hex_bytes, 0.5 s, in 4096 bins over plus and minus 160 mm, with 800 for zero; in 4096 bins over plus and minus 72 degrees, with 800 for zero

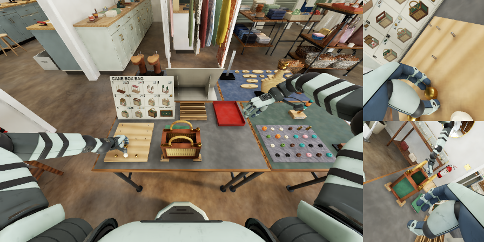R 325 429 387, -17 99 -2, -98 -17 -13, 28, tips 13 19 104, 20 60 106, 5 59 105, -9 34 56. L -342 664 352, -1 100 -1, 0 -1 -100, 29, tips 13 -18 105, 20 -60 105, 5 -60 105, -8 -34 55. Base. Head 0 50. Camera 680, 0 77 63, 100 0 0

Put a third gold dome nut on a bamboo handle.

8068027FD800800800A7E8008008008008008008008008008008008007FD804817800800800BCD8027BC80080083F80080083F800800800800800800800800800
